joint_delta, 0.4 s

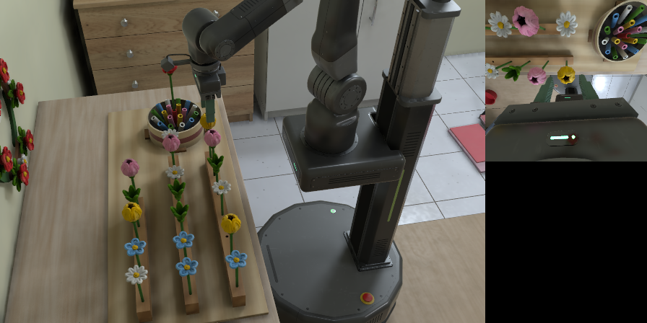R joints -21 12 102 0 66 16, 412 64 214, 0 0 -100, 9 -100 0, 51. Torso joints 436. Base. Camera 505 1095 1030, -12 -71 -69, -98 17 0

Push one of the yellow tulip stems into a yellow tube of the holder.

R499524527500449501500 B500500500
